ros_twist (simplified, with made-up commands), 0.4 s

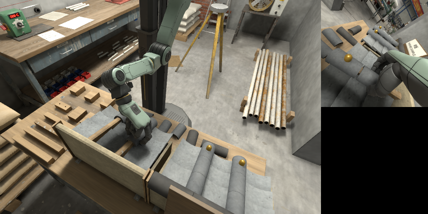R 250 -620 175, 0 -27 -96, 99 11 -4, 50, tips 19 19 149, 31 88 150, 8 88 150, -13 52 68. Base. Camera 557 -910 788, -38 58 -72, 81 58 3

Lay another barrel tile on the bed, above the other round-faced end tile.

twist: {linear: {x: 0.000, y: 0.000, z: 0.004}, angular: {x: 0.00, y: 0.00, z: 0.00}}
gripper: {position: 0.059}
thumb: {thumb_x: 0.002, thumb_y: -0.002, thumb_z: 0.000}
index: {index_x: 0.000, index_y: 0.016, index_z: 0.000}
middle: {middle_x: 0.000, middle_y: 0.016, middle_z: 0.000}
ring: {ring_x: 0.000, ring_y: -0.010, ring_z: 0.025}
cmd_vel: {linear: {x: 0.000, y: 0.000}, angular: {z: 0.000}}
